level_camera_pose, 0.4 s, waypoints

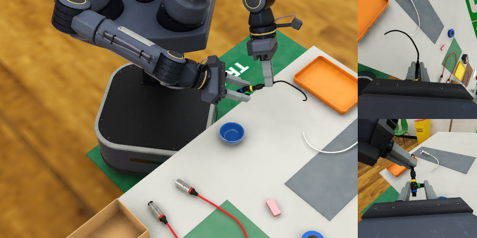R 128 1164 978, 88 47 2, -4 11 -99, 35. L 192 1138 989, 13 82 -55, -28 -50 -82, 10. Camera 1284, -3 79 61, 100 4 0
R532791495588547502496511401035 L548784497513582445472450418010

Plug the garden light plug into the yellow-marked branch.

R533791495588547501495511401019 L547785497511583445472450418000
